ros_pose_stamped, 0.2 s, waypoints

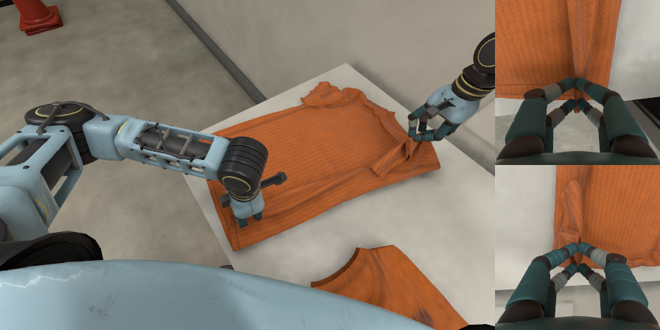R 550 -344 945, 0 0 -100, 77 64 0, 0, tips 17 -6 132, 19 8 132, -19 8 132, -19 -7 132. L 286 54 875, 0 0 -100, -83 -56 0, 0, tips 18 4 132, 19 -11 131, -19 -9 131, -19 6 132. Base. Head 12 60. Camera 118 12 1399, 48 10 -87, 20 -98 0
right_pose: {position: {x: 0.5504, y: -0.3440, z: 0.9452}, orientation: {x: -0.424, y: -0.906, z: -0.002, w: 0.000}}
right_gripper: {position: 0.0000}
right_thumb: {thumb_x: 0.0172, thumb_y: -0.0062, thumb_z: 0.1316}
right_index: {index_x: 0.0186, index_y: 0.0080, index_z: 0.1317}
right_middle: {middle_x: -0.0186, middle_y: 0.0079, middle_z: 0.1321}
right_ring: {ring_x: -0.0186, ring_y: -0.0068, ring_z: 0.1323}
left_pose: {position: {x: 0.2858, y: 0.0537, z: 0.8748}, orientation: {x: -0.884, y: 0.467, z: 0.000, w: 0.000}}
left_gripper: {position: 0.0000}
left_thumb: {thumb_x: 0.0182, thumb_y: 0.0039, thumb_z: 0.1318}
left_index: {index_x: 0.0186, index_y: -0.0111, index_z: 0.1308}
left_middle: {middle_x: -0.0186, middle_y: -0.0088, middle_z: 0.1307}
left_ring: {ring_x: -0.0186, ring_y: 0.0057, ring_z: 0.1319}
base: {forward: 0.0000, left: 0.0000, turn_left: 0.000}
head: {pan: 0.202, tilt: 1.051}

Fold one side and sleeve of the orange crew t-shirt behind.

right_pose: {position: {x: 0.5621, y: -0.3358, z: 0.9411}, orientation: {x: -0.487, y: -0.873, z: -0.012, w: -0.012}}
right_thumb: {thumb_x: 0.0181, thumb_y: 0.0166, thumb_z: 0.1178}
right_index: {index_x: 0.0186, index_y: -0.0261, index_z: 0.1097}
right_middle: {middle_x: -0.0186, middle_y: -0.0263, middle_z: 0.1098}
right_ring: {ring_x: -0.0186, ring_y: 0.0262, ring_z: 0.1094}
left_pose: {position: {x: 0.2876, y: 0.0542, z: 0.8729}, orientation: {x: -0.884, y: 0.467, z: 0.001, w: 0.000}}
left_thumb: {thumb_x: 0.0182, thumb_y: -0.0189, thumb_z: 0.1179}
left_index: {index_x: 0.0186, index_y: 0.0203, index_z: 0.1121}
left_middle: {middle_x: -0.0186, middle_y: 0.0218, middle_z: 0.1111}
left_ring: {ring_x: -0.0186, ring_y: -0.0254, ring_z: 0.1102}
head: {pan: 0.201, tilt: 1.051}
